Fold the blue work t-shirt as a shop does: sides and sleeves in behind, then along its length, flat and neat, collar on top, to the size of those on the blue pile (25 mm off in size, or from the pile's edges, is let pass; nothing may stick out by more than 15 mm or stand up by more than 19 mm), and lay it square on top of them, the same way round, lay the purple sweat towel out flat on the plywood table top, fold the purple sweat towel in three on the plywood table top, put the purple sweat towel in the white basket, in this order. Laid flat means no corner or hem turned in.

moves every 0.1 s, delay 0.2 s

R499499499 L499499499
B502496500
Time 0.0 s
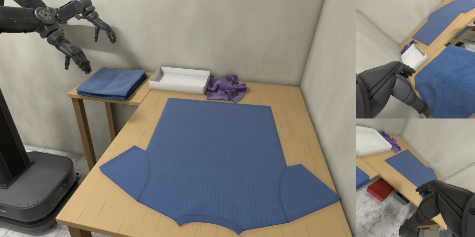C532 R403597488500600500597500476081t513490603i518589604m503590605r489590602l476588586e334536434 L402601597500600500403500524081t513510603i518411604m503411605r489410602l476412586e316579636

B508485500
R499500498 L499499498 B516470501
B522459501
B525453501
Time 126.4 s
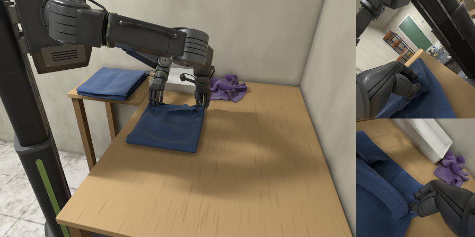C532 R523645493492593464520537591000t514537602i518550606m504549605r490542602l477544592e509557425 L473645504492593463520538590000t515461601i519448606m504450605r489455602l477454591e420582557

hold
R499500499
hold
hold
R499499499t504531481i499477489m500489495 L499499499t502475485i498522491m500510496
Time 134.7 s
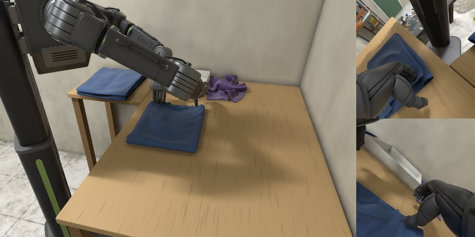C532 R525645515507594534521466591052t512507604i518571606m503572605r489572602l477574592e502576415 L479645522506596527522473594053t513493605i518428605m503428605r490428602l477426592e425567564

R501499509 L502501512
R501499508 L502501512
R500499508 L501501511
R500500507 L501500510
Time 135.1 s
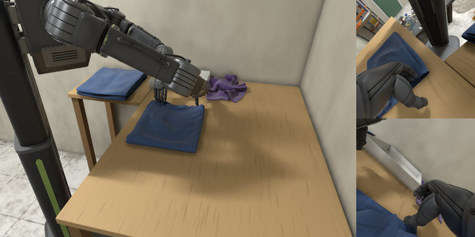C532 R525646518508594534521466591052t512507604i518571606m503572605r489572602l477574592e502575419 L480646526506596527522473594053t513493605i518428605m503428605r490428602l477426592e425567564

R500500507 L501500509
R501500506 L502500509
R501499505 L501500508e502497500
R501499504 L501500507
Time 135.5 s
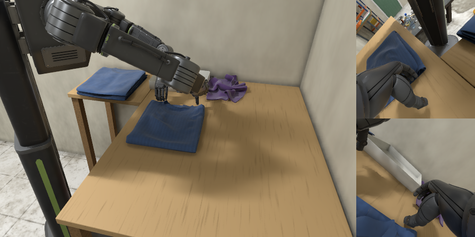C532 R526646521508594534521466591052t512507604i518571606m503572605r489572602l477574592e502575422 L481646530506596527522473594053t513493605i518428605m503428605r490428602l477426592e424567565

R500499504 L501500506
hold
hold
hold
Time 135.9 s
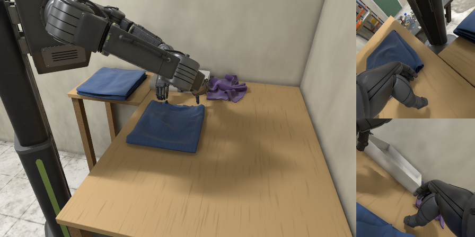C532 R527646522508594534521466591052t512507604i518571606m503572605r489572602l477574592e502574425 L481646532506596527522473594053t513493605i518428605m503428605r490428602l477426592e424566565

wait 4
R498499498
hold
hold
hold
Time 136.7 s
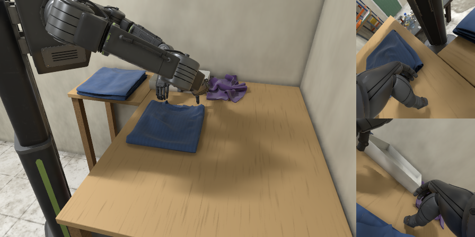C532 R527646522508594533521466591052t512507604i518571606m503572605r489572602l477574592e502574425 L482646532506596527522473594053t513493605i518428605m503428605r490428602l477426592e424566565

hold
R499497499 L499497500
R499492499e500490504 L499492500e501493499
R499483499e500481504 L499483500e502484499
R498473499e501473503 L499474499e502475499
R498467499e502469501 L499467499e501471500
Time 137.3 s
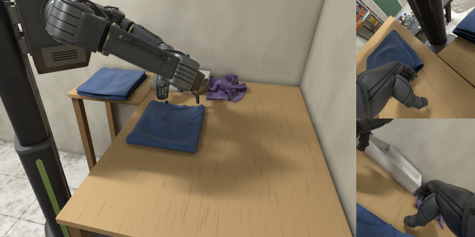C532 R527645522508594533521466591052t512507604i518571606m503572605r489572602l477574592e502574424 L481646532506596527522473594053t513493605i518428605m503428605r490428602l477426592e424565565

R499466499e502469501 L499466499e501471500
R499468499e501470502 L499468499e501472500
R499470500e501470503 L499471499e501473499
R499472499e500472503 L499473500e502474499
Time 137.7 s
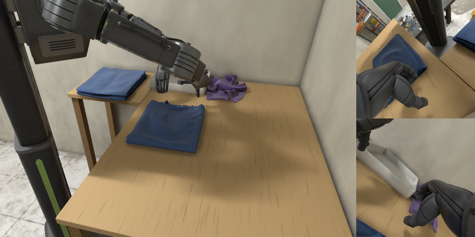C532 R527636522508594533521466591052t512507604i518571606m503572605r489572602l477574592e502565424 L481636532506596527522472594053t513493605i518428605m503428605r490428602l477426592e424556566

R498474499e499473504 L499474500e502475498
R498480499e497476506 L499479500e503477496
R498488499 L499487499
hold
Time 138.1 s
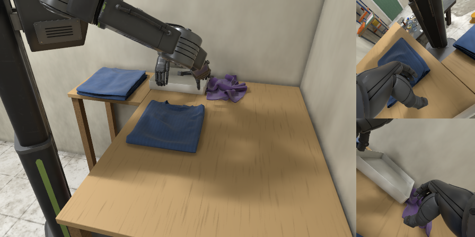C532 R527626522508594533521466591052t512507604i518571606m503572605r489572602l477574592e503555424 L481627533506596527522472594053t513493605i518428605m503428605r490428602l477426592e424547566

R499498499
hold
hold
hold
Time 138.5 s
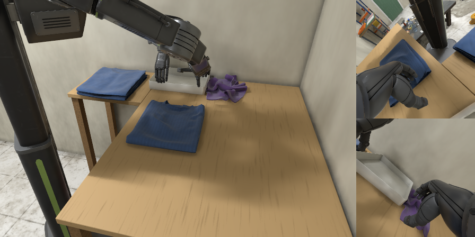C532 R526624522508594533521466591052t512507604i518571606m503572605r489572602l477574592e502552425 L481624532506596527522473594053t513493605i518428605m503428605r490428602l477426592e424543565

R499499498 L499499498500497500500
R498499497499500500500t501499500i500501500r500501500l500501500 L499499497500494500500i500499500m500499500r500499500
R498499496 L499499496500492500500
R498499496m500501500 L499499496500491500500t500501500l500499500
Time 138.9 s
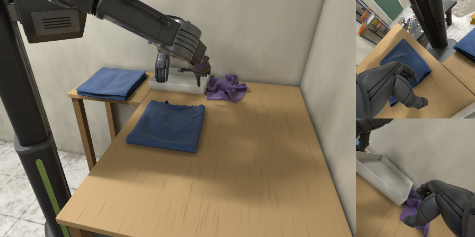C532 R527623522508594533521466591052t512507604i518571606m503572605r489572602l477574592e502552425 L481624532506596527520473594053t513493605i518428605m503428605r490428602l477426592e424543565

R498499495499500500500 L499499496499489500500
R498499495498500500500t500499500 L499499496499488500500i500499500r500499500
R498499495 L499499495499487500500t500501500
R498499495498500501500i500501500r500501500 L499499495500487500500t500501500i500499500m500499500l500499500
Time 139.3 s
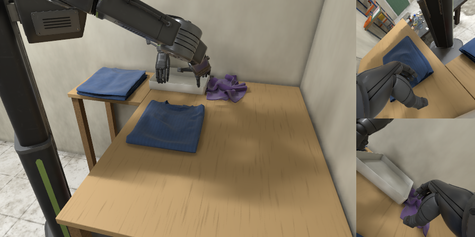C532 R526623521508594532522467592053t513506604i518572606m503572605r489573602l477575592e502551424 L481624531503596527510473596054t513494605i518427605m503427605r490427602l477425592e423543566

R498499494 L499499495500485499500
R498499494498500501500m500501500 L499499495500485499500t500501500i500499500m500498500r500499500
R498499494498500500500 L499498494499483500500t500501500
R498499494498500500500t500499500i500501500r500501500l500501500 L499499494499483500500t500502500i500499500r500499500l500499500
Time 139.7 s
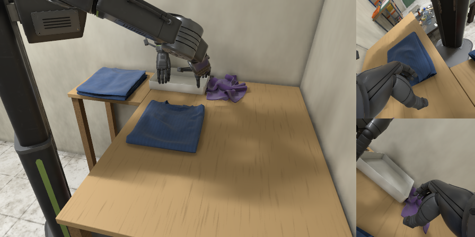C532 R526623519507595530522469593054t513506604i518573606m503573605r489573602l477575592e503550423 L481624530499596527494473596056t512495605i518427605m503427605r490426602l477424591e422544566

R498500493498500500500 L499499493499482500500r500499500e496497503
R498500493498500501500m501501500 L498499493499482500500i500499500m500499500r500499500
R497500493497500501500t500499500 L499499493499481499500i500499500r500499500
R497500493i500501500r500501500l500501500 L498499493499480500500t500501500i500498500m500499500r500498500l500498499
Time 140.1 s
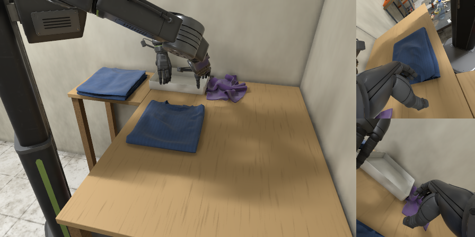C532 R526624518507596528522471593056t513505604i518574606m503573605r489574602l477575592e504549422 L481624528493597525475474593058t512496605i518426605m503425605r490425602l477424591e420544567

R498500493497500500500m500501500 L498499493500479500500r500499500
R498500492t500499500l500501500 L498499493500478500500t500502500m500498500r500498500
R498500492497500501500l500501500 L499499493499478499500r500499500
R497500492497501501500t500499500i500501500m500501500r500501500 L499499493499477499500i500499500
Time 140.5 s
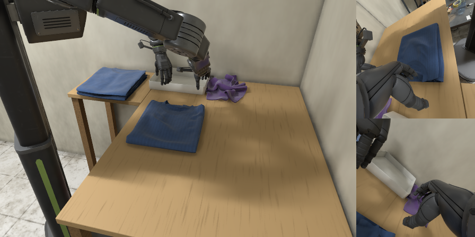C532 R525624515506597525522474594057t513505604i518574606m504574605r489575602l477576591e505547421 L480623526488597522454474585060t512497605i518424605m503424605r489424602l477424591e418544568

R498500492497501501500t500499500l500501500 L499499493499477499500
R498501492497500500500t500499500m500501500 L499500493499476499500
R497501493497500500500t500499500 L498500493499476499500
R497501493497500501500t500499500i500501500m500501500r500501500l500501500 L498500493500476499500
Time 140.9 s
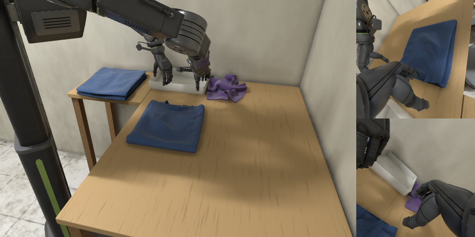C532 R525624513505597522523478595059t513504604i518575606m504575605r489576602l477577591e505546420 L480623524483597518434476571063t512498605i518423605m503423605r489423602l477424591e416544569

R497501493497500501500t500499500 L498500493500475498500
R498501492497500501500t500499500m500501500r500501500l500502499 L498501493500475498500
R498501492497500501500t500499500 L498501493500475498500e495511496
R498501492497500501500t500499500i499501500m500501500r500501500 L498502493500475498500e496512495
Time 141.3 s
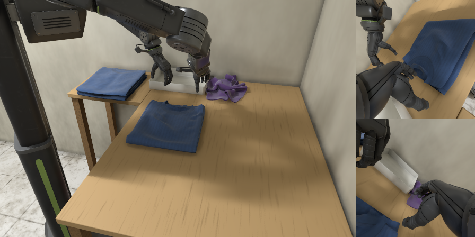C532 R525625511505598519523481595060t513503604i518576606m504576605r489576602l477577591e506544420 L480624522480597512416477549063t512498605i518423605m503423605r489423602l477424591e413547569

R497501493497500501500t500499500 L498502492500474498500e496513494
R498501493497500500500 L498502492500474498500
R498502493497501500500 L498503493500474498500
R498502493497501500500l500499500 L498503493500475498500
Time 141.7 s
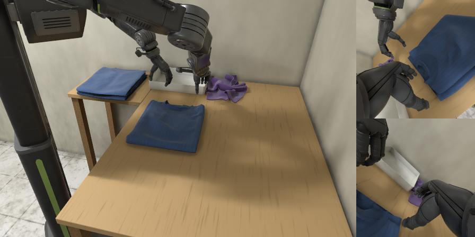C532 R524626508503599515523484596062t513502605i517577606m504577605r489577602l477579590e507542420 L479625519479598506405479523063t512498605i518423605m503423605r489423602l477424591e411551568

R497502493497500501500 L498503494500475498500
R498502493l500501500 L498503493500475498500
R498503494498500501500l500501500 L498504494500475498500
R498504494498500500500 L497504494500476498500
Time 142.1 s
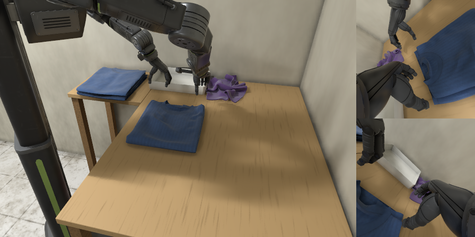C532 R524626506503599512524488596062t513502605i517577606m504577605r489577602l477578590e507541419 L479626517480598500402480494063t512498605i518423605m503423605r489423602l477424591e410557565

R498504494497500500500 L497504494500477498500
R497504494497500500500 L497504494501478498500e503513488
R498504494 L498504495502478497500e504512488
R498505494498500501500 L498504495503479497500e506512487
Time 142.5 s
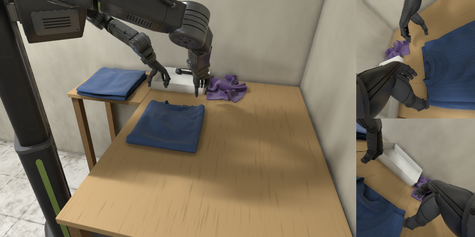C532 R524628504503600509524490597063t513502605i517577606m504577605r489577602l477579590e508541420 L478627515483598494407482468063t512498605i518423605m503423605r489423602l477424591e409562561

R498505494498500501500 L498504494503480497500e512505490
R498505495498500501500 L498505492503481497500e534482499
R497505495498500500500 L498506493503482497500e553461503
R498505496498500500500 L498506496503482497500e562451500
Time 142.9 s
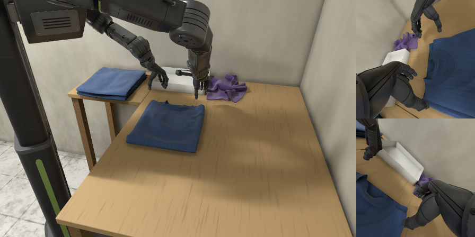C532 R523630503502600507524493597063t513502605i517577606m504577605r489577602l477579590e508540420 L478629513488599493417486446063t512498605i518423605m503423605r489423602l477424591e411566557

R498505496498500500500 L498506499504482498500e559453492
R498505496498500500500 L497505500504483498500e552460485
R498505496498500500500 L497505499503484499500e545468480
R497505496498500500500 L497505499503485499500e538474478
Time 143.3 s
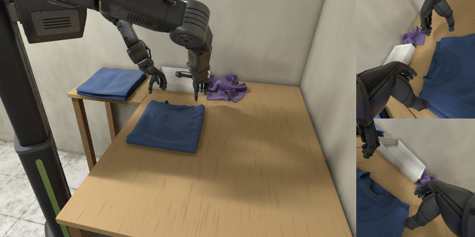C532 R523632501501600505524495597063t513502605i517577606m504577605r489577602l477579590e508540421 L478631511493600495429491430063t512498605i518423605m503423605r489423602l477424591e428553556

R498504496498500501500 L498505498503485499500e531481477
R498504496 L498504498503486498500e526485477
R498504497 L499504497502487498500e521489479
R498503498499500500500 L499504497502488499500e518491480
